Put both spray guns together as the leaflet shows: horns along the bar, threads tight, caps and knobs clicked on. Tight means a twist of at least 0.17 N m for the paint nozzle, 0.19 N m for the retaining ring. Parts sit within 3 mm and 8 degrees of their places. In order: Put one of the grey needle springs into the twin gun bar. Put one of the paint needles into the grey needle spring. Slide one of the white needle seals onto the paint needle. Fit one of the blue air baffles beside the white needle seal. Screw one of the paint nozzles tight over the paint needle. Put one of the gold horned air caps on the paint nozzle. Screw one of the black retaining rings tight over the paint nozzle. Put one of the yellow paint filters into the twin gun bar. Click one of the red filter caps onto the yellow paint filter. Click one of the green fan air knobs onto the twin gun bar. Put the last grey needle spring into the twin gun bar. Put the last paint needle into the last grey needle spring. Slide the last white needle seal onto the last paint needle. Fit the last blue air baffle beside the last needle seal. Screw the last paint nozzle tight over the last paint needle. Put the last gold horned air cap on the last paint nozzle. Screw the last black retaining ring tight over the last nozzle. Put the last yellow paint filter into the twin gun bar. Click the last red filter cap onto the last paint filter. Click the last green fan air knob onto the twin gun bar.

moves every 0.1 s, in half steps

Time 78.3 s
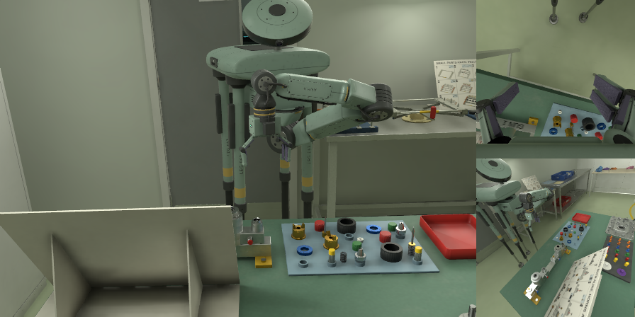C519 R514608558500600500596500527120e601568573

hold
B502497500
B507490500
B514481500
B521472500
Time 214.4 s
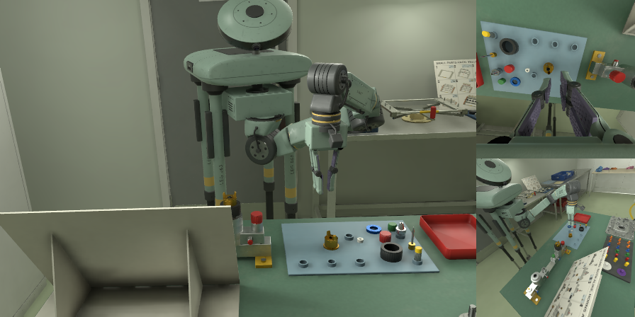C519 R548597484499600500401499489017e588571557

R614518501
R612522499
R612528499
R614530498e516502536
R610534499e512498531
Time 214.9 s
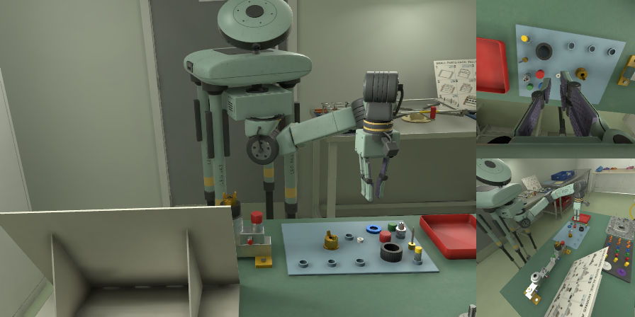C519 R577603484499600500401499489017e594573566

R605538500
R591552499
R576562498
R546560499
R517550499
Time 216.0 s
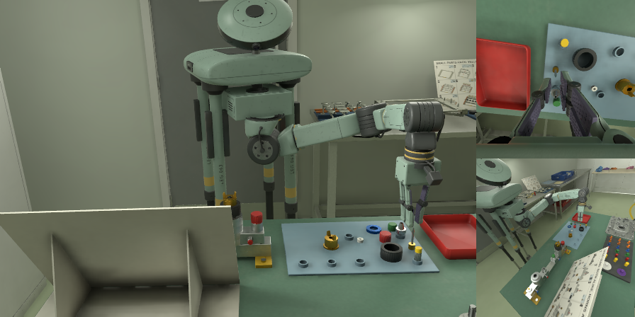C519 R599620483500600500401500489017e599581571

R500506500
R500520500
R502530499
R502530499
R500526500
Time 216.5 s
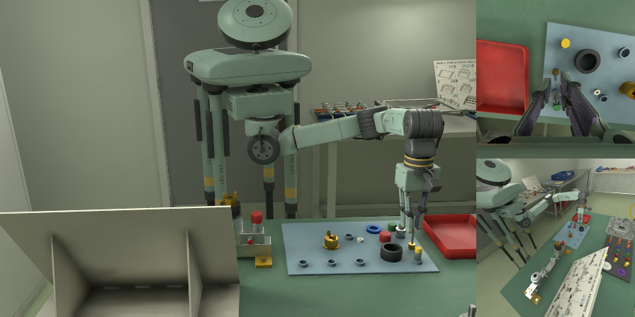C519 R599625483500600500401500489017e599583571

R500520500
R500512500500500500483
R500506500
hold
hold
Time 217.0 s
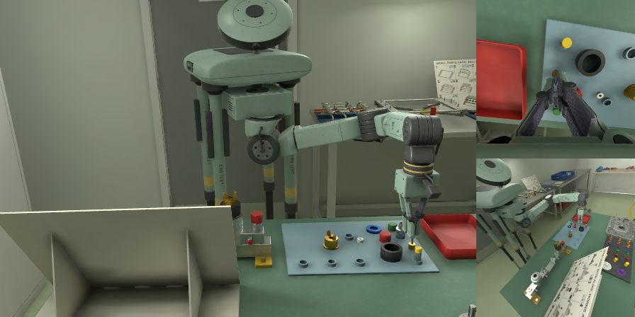C519 R599628483500600500401500489005e600585572

hold
hold
hold
R500474500
R497446500
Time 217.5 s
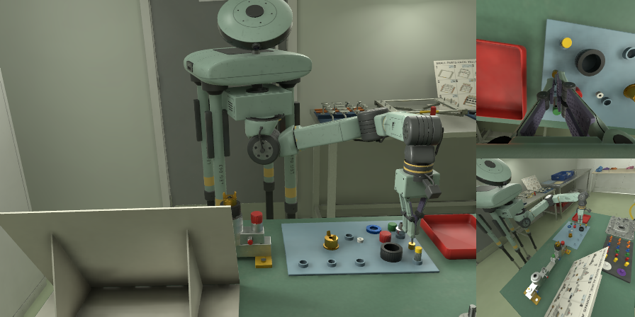C519 R599626483500600500401500489004e600584571

R482416499
R464406500500498500500
R442404501500496500500
R422416501500496500500
R407430503
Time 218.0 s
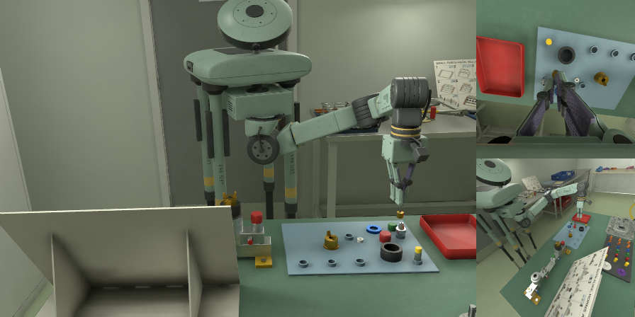C519 R588604483500600500401500487004e595572569

R399438502500498500500
R393448501501496502500
R388456501501496502500
R390464501
R389468502500496500500
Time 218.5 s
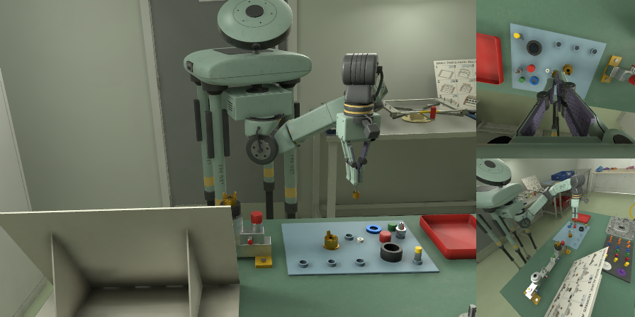C519 R560591484500600500401500485004e587563564

R383472501
R382476503
R385480500501498502500
R383480501500496503500e460492450
R380484501e460504440
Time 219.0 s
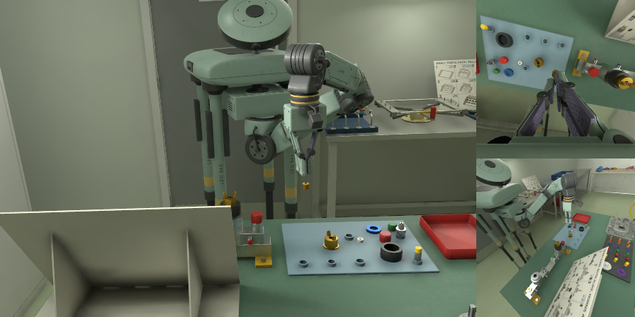C519 R530585485500600500402501482004e577556554

R383488501498496501500e453498445
R380490501500496500500e445498441
R382490503500496500500e441502440
R380492501e434498443
R385494500500498500500e430492454
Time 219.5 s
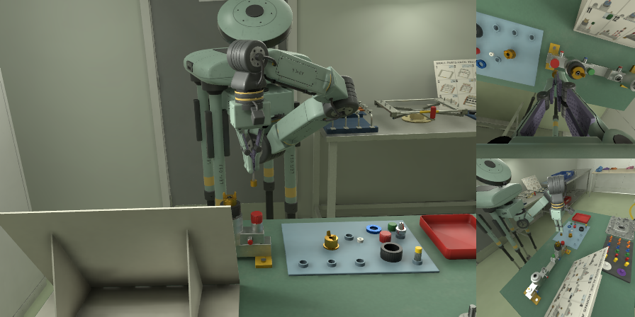C519 R500582485501600500402501479004e563556539

R383496501498496501500e427506448
R383500501e422508447
R380502501500496503500e418502458
R382502503
R383504501500498500500
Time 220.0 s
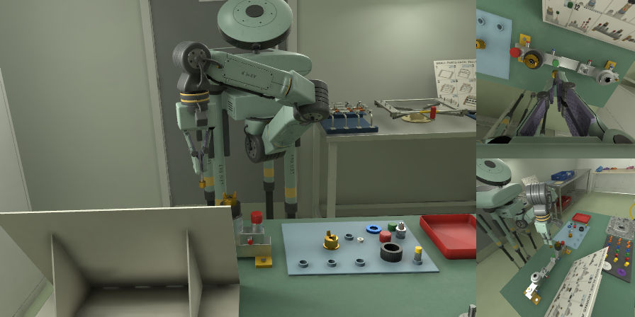C519 R470582486500600500403500476004e541556528

R380508501498498501500
R382514500498496501500
R386516502498496501500
R392522502
R400530501498498501500
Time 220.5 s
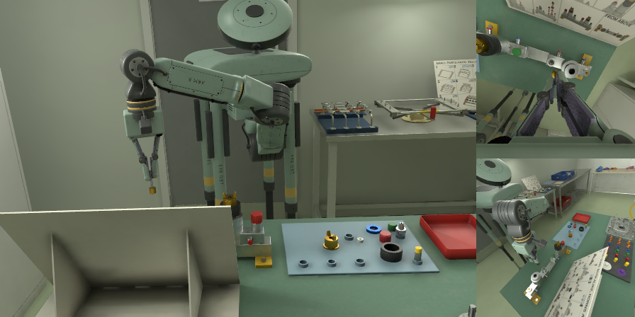C519 R440585486501600501404501474004e515556523

R435538499
R470538498498498501500
R494524499
hold
hold
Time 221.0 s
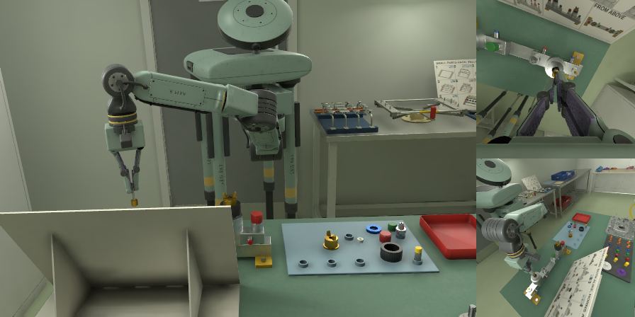C519 R431592486500600500404500472004e509559522

hold
R502512499
R502524496
R502528496
R500526497
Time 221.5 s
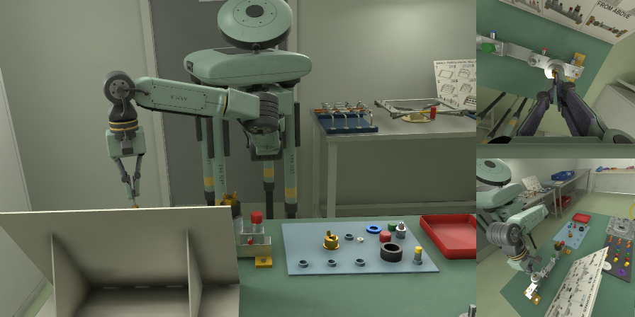C519 R431596486500600500404500472004e510561521

R500532500
R501540502
R500536500
R500524500
hold
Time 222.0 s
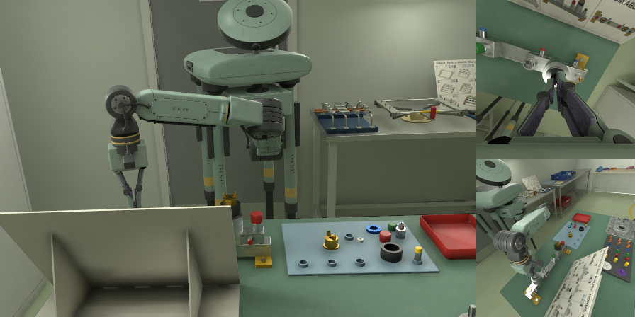C519 R431604486500600500404500472004e512564519

hold
hold
R500500500500500500510
R500500500500500500509
hold
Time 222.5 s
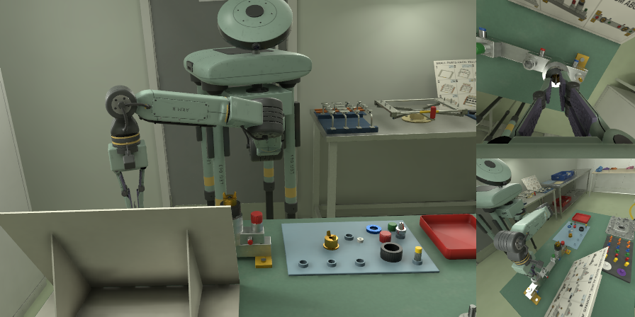C519 R431604486500600500404500472015e512564519

hold
R500486500
R500462500
R503432500500498500500
R508408501500494500500
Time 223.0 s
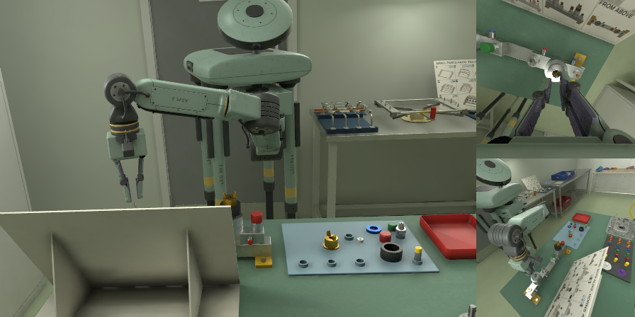C519 R431595486500600500404500471015e511561521

R531404503500488500500
R566420506500482500500e539470517
R598448504500478500511e577484510
R612472502500476500500e597492509
R617492506502476499500e607496514
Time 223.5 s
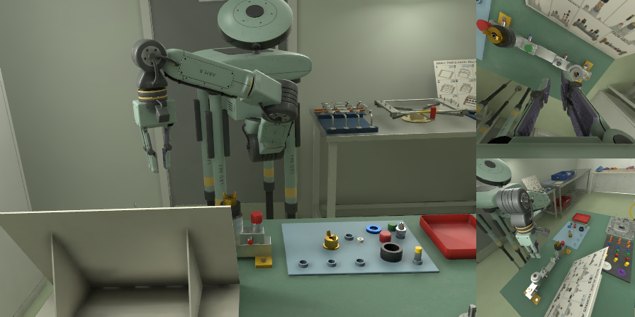C519 R452579487499600499411499455023e523554525

R620504509502476499500e612500521
R619512507502478499500
R617516506502476499500
R617520506502476499500
R620522506502476499500
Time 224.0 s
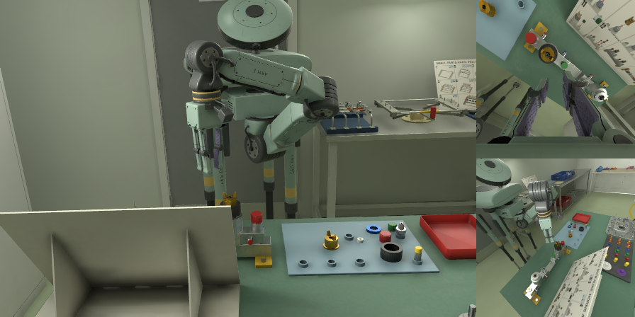C519 R482582489500600499422499438026e550555532

R619526504502478499500
R615530505502478499500
R616532507502476499500e583528546
R613532507502476499500
R615534505502476499500
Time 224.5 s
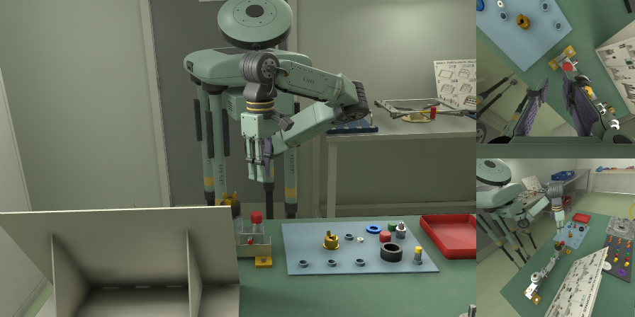C519 R511590490500600499436499423026e573561545

R612536505502478499500
R613538507502478499500
R610538506500476500500
R610540506500476500500
R609542505502478499500e545536553
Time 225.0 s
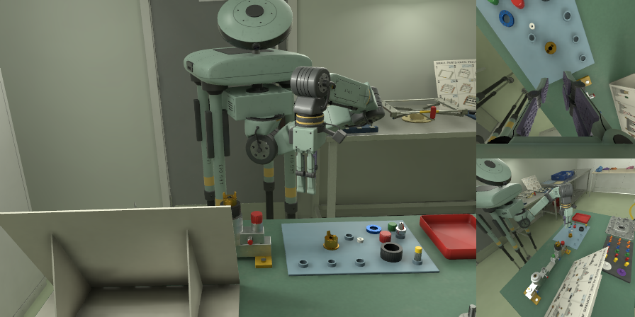C519 R540600492500600500453500411026e588568560

R612548505502478499500e543540550
R607550506500476500500
R603552507499476498500
R596556505499478498500
R577558503500482497500
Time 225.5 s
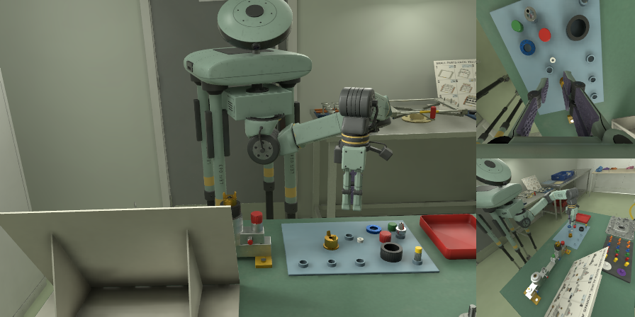C519 R566614493500600500472500404026e598577572

R545552502502488499500e510504528
R517536502500494500500e501486520
hold
hold
R500500500
hold
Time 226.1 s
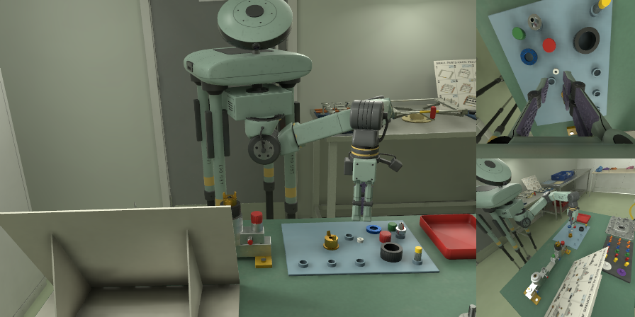C519 R570620493500600500476500403026e599577577

R500510500
R499526498
R500548500
R502562499
R500562500
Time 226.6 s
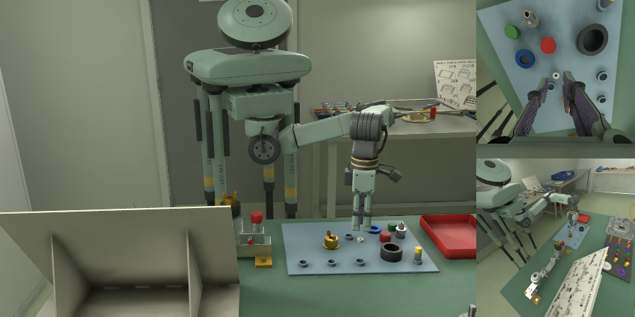C519 R570628493500600500476500403026e600581577

R500546500
R500530500
R500520500
R500512500
hold
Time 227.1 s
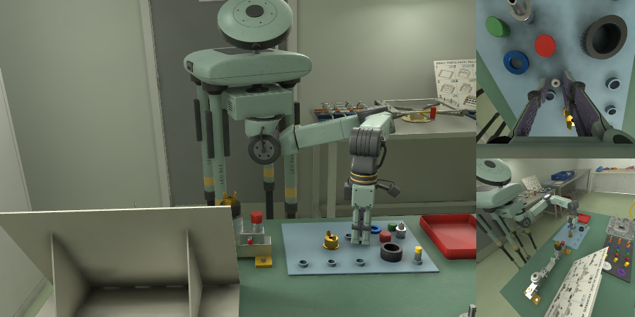C519 R570636493500600500476500403026e601585577

hold
R500500500500500500484
hold
hold
hold
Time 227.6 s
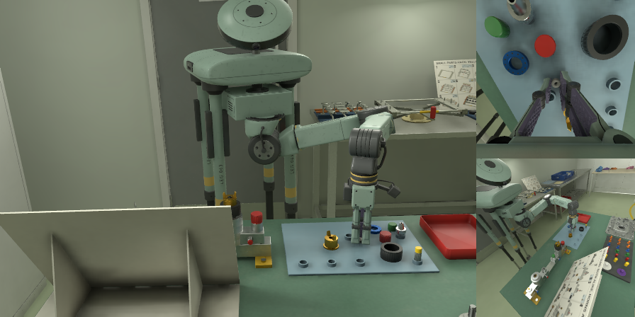C519 R570637493500600500476500403014e601585577

hold
hold
R500500500500500500496
R500500500500500500504
hold
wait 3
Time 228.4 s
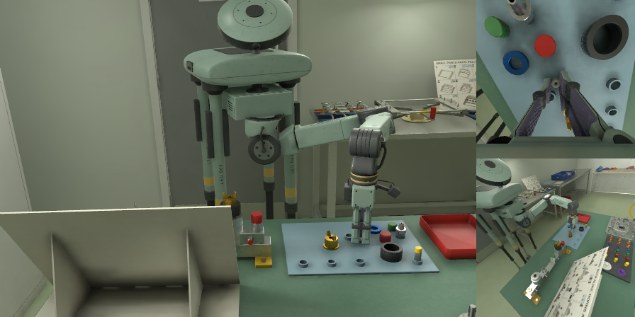C519 R570637493500600500476500403014e601585577

R500474500
R497448500
R486420498500504500500
R469406497500506500500
R445408495502508499500
